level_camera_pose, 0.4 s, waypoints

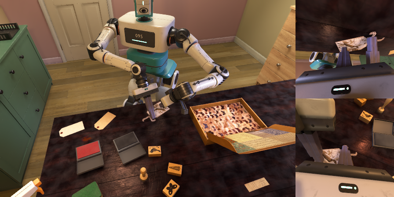R 10 713 618, 26 81 -52, -89 0 -45, 0. L 64 715 702, -33 82 47, -82 0 -57, 0. Camera 732, -2 69 73, 100 2 0
R502678404526581448411500455000 L516679426467582547418500443000

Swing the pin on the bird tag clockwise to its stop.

R501680403516582445404500472000 L516681426467582547418500443000
